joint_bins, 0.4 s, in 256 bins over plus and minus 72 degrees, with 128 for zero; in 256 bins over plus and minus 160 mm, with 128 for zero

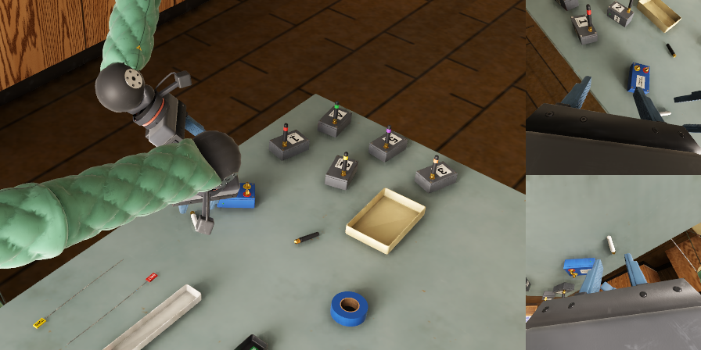R joints 117 53 -124 110 -50 59 -66, 709 -213 857, -14 48 -87, -97 -26 1, 40. L joints 109 21 -112 121 49 -80 110, 722 -71 865, 74 0 -67, 0 -100 0, 76. Torso joints 482. Camera 749 -1383 1879, 5 77 -63, 100 -2 5

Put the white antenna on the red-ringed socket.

126 128 129 129 127 127 129 86 127 126 127 129 124 126 131 176 126
